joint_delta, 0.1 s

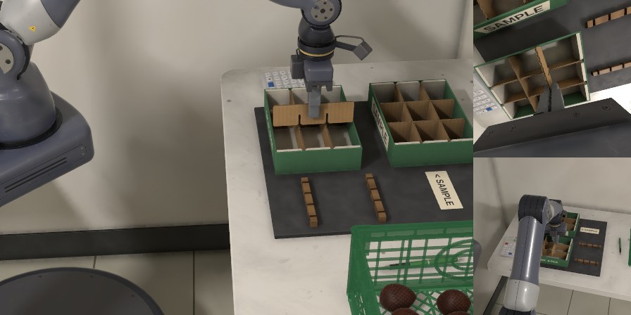R joints 39 55 65 0 61 1, 493 -347 840, -1 0 -100, -64 -77 0, 3. Torso joints 469. Camera -468 -1176 1659, 54 59 -59, 72 -69 -2

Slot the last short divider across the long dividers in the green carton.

R501506500500494499497
